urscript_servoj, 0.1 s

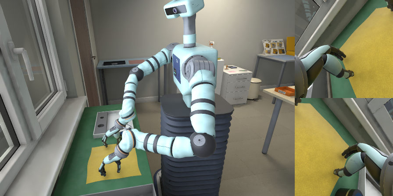R joints 80 -4 -105 59 -159 67 -97, 472 139 19, 3 0 -100, 99 12 2, 49, tips 12 8 104, 18 70 105, 3 70 105. L joints 11 53 -29 105 37 -63 68, 448 342 24, 3 0 -100, -99 -12 -3, 48, tips 12 -9 105, 18 -70 105, 3 -70 105. Torso joints 287. Base. Camera 298 952 643, -4 -92 -40, -100 6 -3
servoj([1.4033, -0.0671, -1.8287, 1.0282, -2.7706, 1.1745, -1.6902]) # right
rq_move(100) # right
set_thumb([0.012, 0.008, 0.104]) # right
set_index([0.018, 0.070, 0.105]) # right
set_middle([0.003, 0.070, 0.105]) # right
servoj([0.1839, 0.9337, -0.4976, 1.8313, 0.6456, -1.1076, 1.1829]) # left
rq_move(102) # left
set_thumb([0.012, -0.009, 0.105]) # left
set_index([0.018, -0.070, 0.105]) # left
set_middle([0.003, -0.070, 0.105]) # left
set_torso([0.287])
set_base([0.000, 0.000, 0.0000])

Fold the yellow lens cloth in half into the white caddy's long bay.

servoj([1.3942, -0.0765, -1.8320, 1.0097, -2.7725, 1.1652, -1.6895]) # right
set_middle([0.004, 0.070, 0.105]) # right
set_thumb([0.012, -0.010, 0.105]) # left
